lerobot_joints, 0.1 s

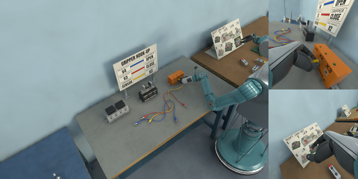R joints 19 52 1 133 19 -83 112, 521 -369 231, 74 35 -57, 43 -90 1, 15, tips 15 26 124, 15 68 125, 6 44 74. L joints 34 12 -29 88 -34 -81 134, 635 270 50, 81 -1 -58, -1 -100 0, 7, tips 18 -32 124, 16 -63 126, 7 -45 63. Torso joints 317. Base. Camera -304 1173 1301, 64 -29 -72, -53 -84 -14
{"right_j1.pos": 18.5, "right_j2.pos": 51.9, "right_j3.pos": 0.5, "right_j4.pos": 133.4, "right_j5.pos": 19.2, "right_j6.pos": -82.6, "right_j7.pos": 111.8, "right_grip.pos": 16, "right_thumb_x.pos": 15.3, "right_thumb_y.pos": 25.6, "right_thumb_z.pos": 124.0, "right_index_x.pos": 15.3, "right_index_y.pos": 68.0, "right_index_z.pos": 124.9, "right_middle_x.pos": 6.3, "right_middle_y.pos": 43.5, "right_middle_z.pos": 73.9, "left_j1.pos": 33.8, "left_j2.pos": 12.4, "left_j3.pos": -29.2, "left_j4.pos": 87.7, "left_j5.pos": -33.9, "left_j6.pos": -81.4, "left_j7.pos": 133.9, "left_grip.pos": 7, "left_thumb_x.pos": 17.9, "left_thumb_y.pos": -32.5, "left_thumb_z.pos": 124.0, "left_index_x.pos": 15.7, "left_index_y.pos": -63.4, "left_index_z.pos": 125.7, "left_middle_x.pos": 6.8, "left_middle_y.pos": -44.7, "left_middle_z.pos": 63.2, "t1.pos": 316.9, "forward.pos": 0.0, "left.pos": 0.0, "turn_left.pos": 0.0}

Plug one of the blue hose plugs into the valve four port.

{"right_j1.pos": 18.5, "right_j2.pos": 51.9, "right_j3.pos": 0.5, "right_j4.pos": 133.4, "right_j5.pos": 19.2, "right_j6.pos": -82.6, "right_j7.pos": 111.8, "right_grip.pos": 16, "right_thumb_x.pos": 15.4, "right_thumb_y.pos": 25.6, "right_thumb_z.pos": 124.1, "right_index_x.pos": 15.0, "right_index_y.pos": 68.1, "right_index_z.pos": 124.9, "right_middle_x.pos": 6.2, "right_middle_y.pos": 44.2, "right_middle_z.pos": 74.0, "left_j1.pos": 33.4, "left_j2.pos": 12.7, "left_j3.pos": -28.9, "left_j4.pos": 89.9, "left_j5.pos": -33.7, "left_j6.pos": -82.7, "left_j7.pos": 132.8, "left_grip.pos": 16, "left_thumb_x.pos": 16.1, "left_thumb_y.pos": -26.1, "left_thumb_z.pos": 124.0, "left_index_x.pos": 15.7, "left_index_y.pos": -68.4, "left_index_z.pos": 124.7, "left_middle_x.pos": 6.8, "left_middle_y.pos": -43.7, "left_middle_z.pos": 71.2, "t1.pos": 317.0, "forward.pos": -0.1, "left.pos": 0.0, "turn_left.pos": 0.0}
